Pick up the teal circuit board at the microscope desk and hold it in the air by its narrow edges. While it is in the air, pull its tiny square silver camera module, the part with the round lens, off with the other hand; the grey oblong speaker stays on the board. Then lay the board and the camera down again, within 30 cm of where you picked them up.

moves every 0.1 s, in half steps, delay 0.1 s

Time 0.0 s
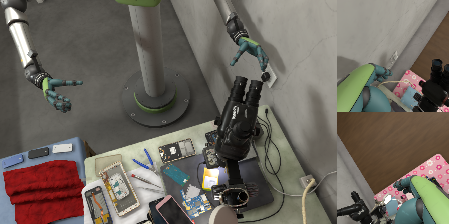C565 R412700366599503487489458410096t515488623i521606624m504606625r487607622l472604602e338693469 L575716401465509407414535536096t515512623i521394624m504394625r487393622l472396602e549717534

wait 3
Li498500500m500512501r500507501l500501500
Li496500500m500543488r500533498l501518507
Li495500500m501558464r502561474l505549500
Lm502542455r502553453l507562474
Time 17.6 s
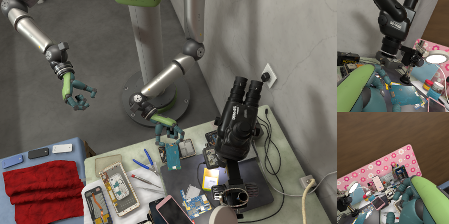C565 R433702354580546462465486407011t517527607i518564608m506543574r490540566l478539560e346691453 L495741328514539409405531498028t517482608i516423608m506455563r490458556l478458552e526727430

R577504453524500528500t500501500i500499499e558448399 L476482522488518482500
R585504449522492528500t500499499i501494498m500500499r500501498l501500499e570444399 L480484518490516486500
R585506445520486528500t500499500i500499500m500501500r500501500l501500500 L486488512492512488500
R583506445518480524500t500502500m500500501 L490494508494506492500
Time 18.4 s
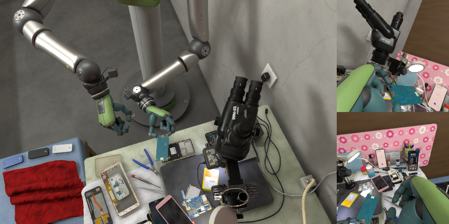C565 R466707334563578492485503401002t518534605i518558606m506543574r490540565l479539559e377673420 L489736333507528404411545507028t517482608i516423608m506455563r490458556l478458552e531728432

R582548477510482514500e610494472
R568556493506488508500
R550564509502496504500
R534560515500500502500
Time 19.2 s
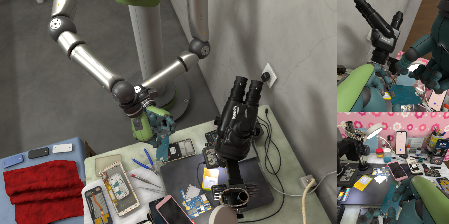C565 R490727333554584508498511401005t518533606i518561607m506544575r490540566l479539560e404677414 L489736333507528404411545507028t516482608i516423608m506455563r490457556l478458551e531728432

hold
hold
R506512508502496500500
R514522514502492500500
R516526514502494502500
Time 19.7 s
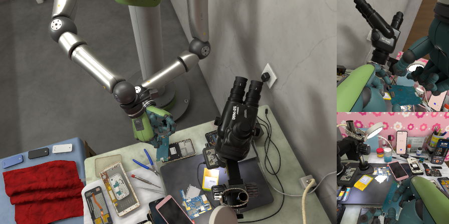C565 R491729334554584510500512401005t517533606i518561607m506544575r490540566l479539560e405678415 L489736333507528404411545507028t516482608i516423608m506455563r490457555l478458551e531728432

R514524510502496502500
R510520508
R508514502
R504508500
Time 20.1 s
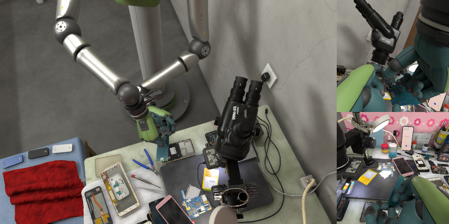C565 R493733336553584512503513401005t518533606i518561607m506544575r490540566l479539560e407680415 L489736333507528404411545507028t516482608i516423608m506455563r490457555l478458551e531728432

hold
hold
R500502500
R502506500
R502508500
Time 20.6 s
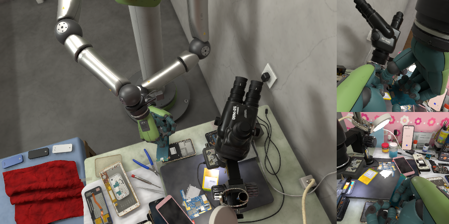C565 R494734336553584512503512401005t518533606i518561607m506544575r490540566l479539560e408681415 L489736333507528404411545507028t516482608i516423608m506455563r490457555l478458551e531728432

R504510500
R504510498
R504508500
R504506500e504496498
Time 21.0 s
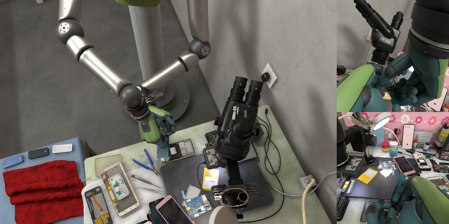C565 R495736336553584512503513401005t518533606i518561607m506544575r490540566l479539560e409681415 L489736333507528404411545507028t516482608i516423608m506455563r490457555l478458551e531728432

R500500500i500500501 L500500500
hold
hold
hold
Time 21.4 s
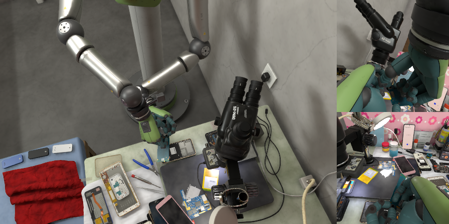C565 R495736336553584512503512401005t518533606i518561608m506544575r490540566l479539560e409681415 L489736333507528404411545507028t516482608i516423608m506455563r490457555l478458551e531728432

hold
hold
R502500502502498500500t500502500i500498500
R502502502t500505500i500495500
hold
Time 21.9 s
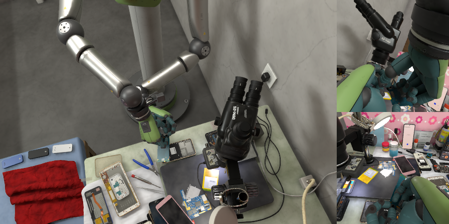C565 R495736336553584513503513401004t518533606i518561608m506543575r490540566l479539560e410681415 L489736333507528404411545507028t516482608i516423608m506455563r490457555l478458551e531728432

R502502500i501495500
Ri501495500
Rt500498500i500499500
Rt500501498i500497498m500500499r500500499l500501499
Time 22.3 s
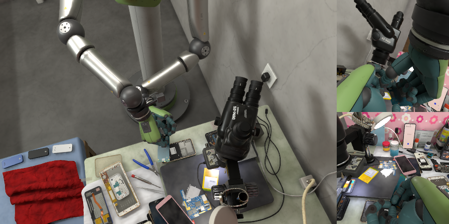C565 R495736336553584513504513401000t517536607i519556608m506543574r490540566l479539560e410681415 L490736333507528404411545507028t516482608i516423608m506455563r490457555l478458551e531728432

Rt501506496i501494496m500500497r500500497l500500498
Rt501509495i502491494l501500497
Rm500500497r500500497l501500497
Rt501510495i502490494m500500497r500500497
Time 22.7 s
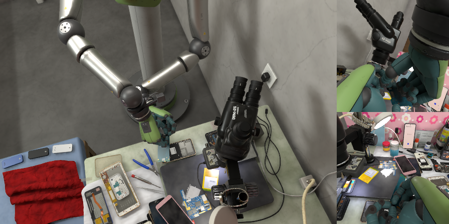C565 R495736336553584513504513401000t517536606i519555608m506544572r490540564l479539558e410681415 L489736333507528404411545507028t516482608i516423608m506455563r490457555l478458551e531728432

Rm500500497r500500497l501500497
Rm500500497r500500497
Rm500500497r500500497l500500498 Lt500483493i503518494
hold
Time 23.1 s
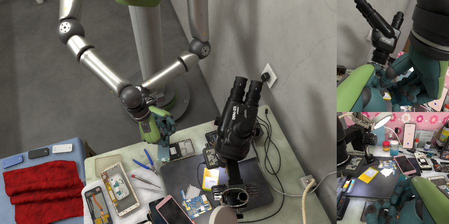C565 R495736336553584513504513401000t518536606i521555608m506544568r490540560l480539554e410681415 L490736333507528404411545507028t516482608i516423608m506455563r490457555l478458551e531728432

R500496502m500500497r500501498l500501498
R498494502
R498492500
R496490500m500501498r499501499l500501499
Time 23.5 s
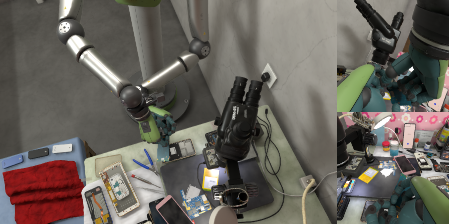C565 R495736336553584513504513401000t518537606i521555608m506544565r491541558l479540552e410681415 L489736333507528404411545507028t516481608i516422609m506455563r490457555l478458551e531728432

R494486500
R494482500
R492480498r500501499l500501499
R488480494
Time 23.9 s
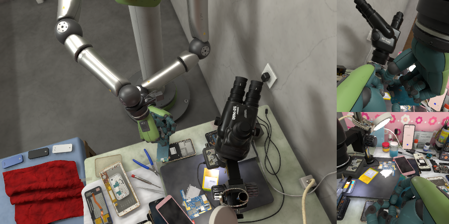C565 R494734336553584513504513401000t518537606i521555608m506545563r490541557l479541551e408680415 L489736333507528404411545507027t516481608i516422609m506455563r490457555l478458551e530728432

R488480490
R490480490
R494488494
hold
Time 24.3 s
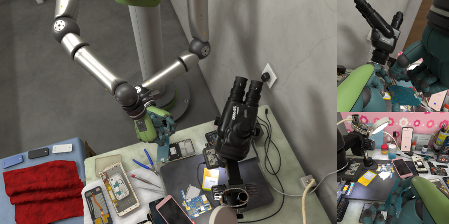C565 R492729334553584513504513401000t518537606i521555608m506545563r490542556l478542551e406678414 L489736333507528404411545507027t516481608i516422609m506455563r490457555l478458551e531728432

hold
hold
R490496494498500500500t502508495i500491495r500501500 Lt500488495i503517494
R480490486498498502500t502507495 Lt499490496i502515495
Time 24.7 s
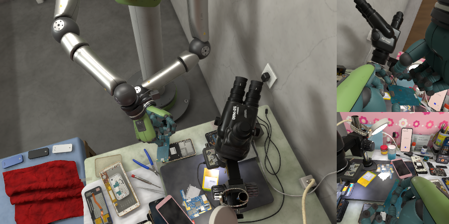C565 R491729334553584513504513401000t518537606i521555608m506545563r490542556l478542551e406677414 L489736333507528404411545507027t516481608i516422609m506455563r490457555l478458551e531728432

R470484478496498506500t501507496i500492496 Lt499491496i501513495
R462482475494498508500t501507496 Lt499492497i501512496
R456480473494498508500i500493496 L504502496502498502500t500493497i502511496
R452482473494498508500e484480496 L508506494504494506500
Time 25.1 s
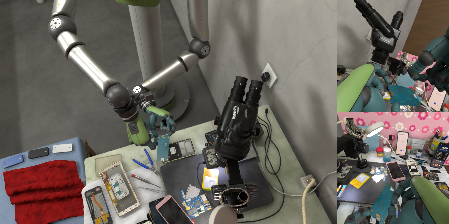C565 R484726329549587511505510401000t518536606i519555609m506545563r490543556l478542550e405675414 L489736333507528404411545507028t515481607i516422609m506455563r490457555l478458551e531728432

R450490475492496508500t501506497i501494496 L512508490506490510500t500493497
R448500481492496510500 L514512486506488512500t500494498i501510497
R446514485492498510500 L520516480508486516500
R450520491492498510500 L526518476512482520500
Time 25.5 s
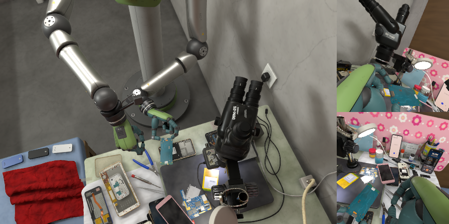C565 R471725324542591507507504400000t518535607i519555608m506545563r490543556l478542550e399673414 L493739330512534407407536501028t516482607i517422609m506455563r490457555l478458551e527728431

R450528497492496510500 L530520474514480524500i501509497
R452532499492496510500 L530522474514480524500
R452536501492498510500 L532524474514478524500
R456536503494498508500 L530522474514478522500
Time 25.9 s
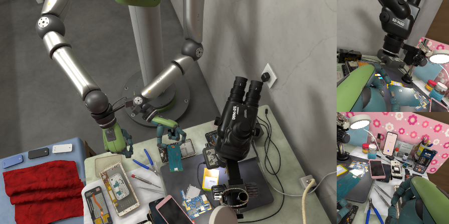C565 R461731323535594502509499400000t518535607i519555608m506545563r490543556l478542550e394675415 L499744325518545413403521491028t516482607i517422609m506455563r490457555l478458551e522726428

R456538503494496508500e472510508 L530524474514480522500
R456540505494496510500e472508510 L530526472512480524500
R458542507492496510500e474512510 L530530474512480522500
R460542507492498508500 L524532480510484518500
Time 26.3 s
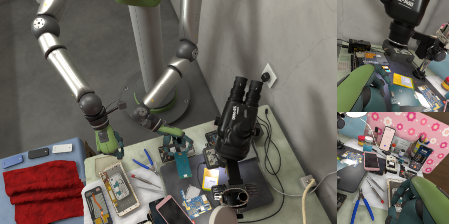C565 R451740324529596499511495401000t518535607i519555608m506545563r490543556l478542550e388678418 L506750319523557421403506477028t516482607i517422609m506455563r490457555l478458551e516722423

R462544509494498508500 L516534486508490512500
R462544509494498508500 L506532494504494506500
R464546509492496508500 L504528498
R470548508492496510500 L502522500502500500500
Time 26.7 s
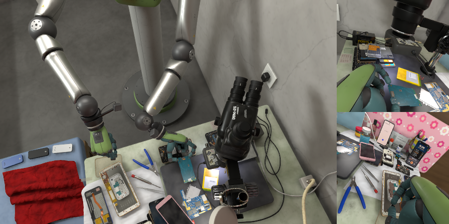C565 R442751326522597493514490402000t518535607i519555608m506545563r490543556l478542550e382683421 L509758317524562425405500470028t516482607i517422609m506455563r490457555l478458551e511718419

R482552508494498510500 L500516500510502504500
R494554510494498508500 L498512500518500506500
R516546510 L498512502524500508500
R536536509498500502500 L498514502528500510500
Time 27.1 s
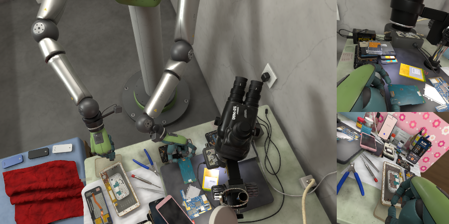C565 R440761327517598490517487402000t518535607i519555608m506545563r490543556l478542550e382687423 L509761317522569431405500470028t516482607i517422609m506455563r490457555l478458551e510717418

R544530507 L502516502530500510500t501494498
R538532505 L500518500530500510500
R522530502e528510498 L500520500528500508500
R510526502 L498518500524502508500
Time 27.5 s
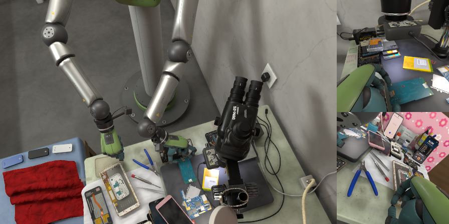C565 R448768329517598489517487402000t518535607i519555608m506545563r490543556l478542550e389692423 L508766318516584448405500470028t517482607i517422609m506455563r490457555l478458551e508712414

R500520500 L500516500518500506500
R502516500 L500512500512500504500
L500506500508500502500
R498504500
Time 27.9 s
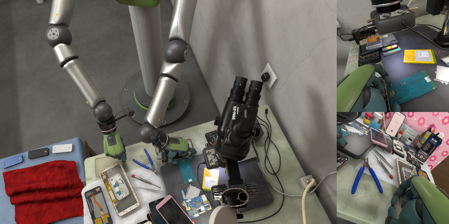C565 R449772329517598489516486402000t518535607i519555608m506545563r490543556l478542550e392694423 L508769318513590459404500471028t517482607i517422608m506455563r490457555l478458551e504705409

R498502500
hold
hold
R504502500
R508506502
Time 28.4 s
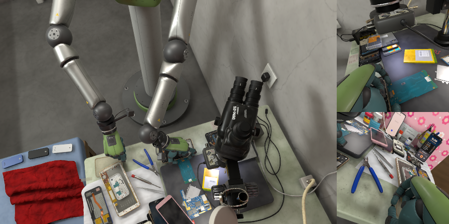C565 R448772329516598489516486402000t518535607i519555608m506545563r490543556l478542550e393694423 L508769318513591460404500471028t517482607i517422608m506455563r490457555l478458551e504704408

R508510502
R504510500
R502510500
R500512500
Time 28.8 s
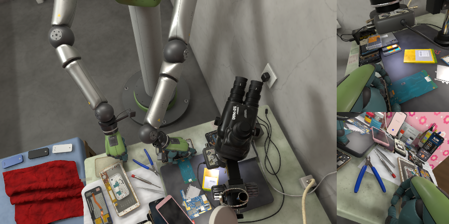C565 R450774329516598489516487402000t518535607i519555608m506545563r490543556l478542550e395695423 L508769319513591460404500471028t517482607i517422608m506455563r490457555l478458551e504704408

R500512500
R498510500
R500500500 L500500500
R500498500
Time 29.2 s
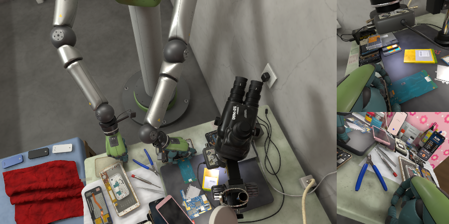C565 R450775329516598489517487402000t518536606i519555608m506545563r490543556l478542550e396696423 L508769319513591460404500471028t517482607i517422608m506455563r490457555l478458551e504704408

hold
hold
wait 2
Rt500505498i500496498 Lt499496499i500506498
Rt500501499i500499499 Lt500499500i500502500
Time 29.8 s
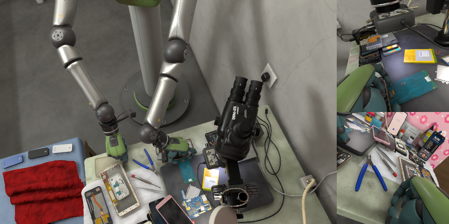C565 R450775329516598489516487402000t518536606i519555608m506545563r490543556l478542550e396696423 L508769319513591460404500471028t517482607i517422608m506455563r490457555l478458551e504704408

R498502500t500499500i500501500 L500502500t500501500i500499501
Rt500498500i500502500 Li500498503
R500500500t500497500i500503500 Lt500502501i500497504
Rt500496501i500504500m500500501 Lt500503502i500496505
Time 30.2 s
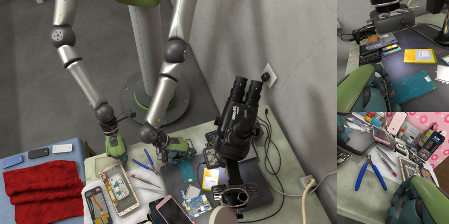C565 R450775329516598489516486402000t518535606i519556608m506545563r490543556l478542550e396696423 L508769319513591460404500471029t517483607i517422609m506455563r490457555l478458551e504704408

Rt500493501i499508500m500499503r500499502l500499502 Lt499504503i499495506
Rt500495501m500500506r500497504l500499503 Li499495506
R500502500t500496500m500500506r500498506l501498506 L502508500i500494506
Rm500500506r500499504l500500504 Li500494505
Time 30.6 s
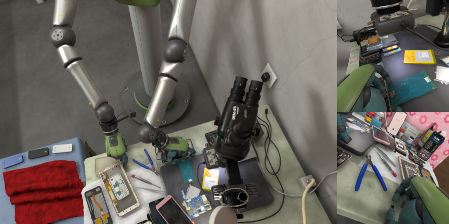C565 R450775329516598489516486402010t518529607i518564608m506544567r490541559l478541553e395696423 L508768318514590459404501470034t516487610i516421615m506455563r490457555l478458551e504703408

Rm500499505l500500502 Li500493503
Rt499499500r500500502l500500502 L504512500
Rm500500502 Li499493502
R500498498r500500502 L504510502e512504500
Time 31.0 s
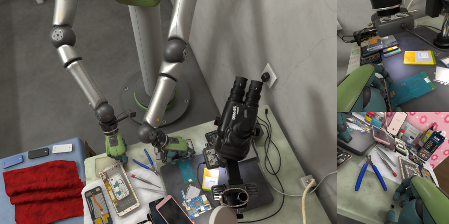C565 R450775329516598489516486402011t518528606i518565608m506543573r490540563l478540557e395696423 L508767318514590459404501470035t516487610i517419617m506455563r490457555l478458551e503703408

R500496498r500500502l500500501 L504506502
R500492500t500501501r500500502l500500501 L504502502i498493500
R500486500 L504494502
R500480500t501502500 L504482500
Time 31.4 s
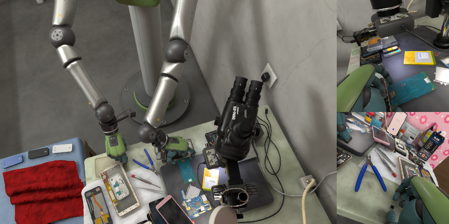C565 R450774329516598489516487402012t517527606i518565608m506543574r490540565l478540558e395696423 L508767318513590460404501471037t516487610i517415618m506455563r490457555l478458551e505704408

R502474500l501499501 L500472500t500501503i500503498m500501503r500502502l500501502
R498466502498498500500 L494462508500502500500t499501502i500506496m500500506r500501504l500501503
R490460506496498498500 L488456520500506500500m500500506r500502507l501502506
R474454520492500496500 L479448542500512500500m500500506l501500504
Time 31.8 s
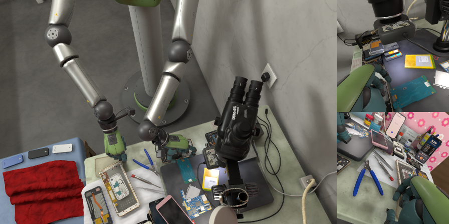C565 R449767329517598488517485403010t518529606i518565608m506543574r490540566l479539560e388693423 L507760320513591460404501472037t515488612i515417614m506456568r490458559l478460553e510710412

R458448533484500494500 L467446561500516500500m500501505r500500504l500500502
R445452541478500492500 L461448573500520500500r500500502l500500502
R437456547476500490500 L461454573500520500500m500500502r500500502
R435460547474498490500 L467462563500516500500r500500502
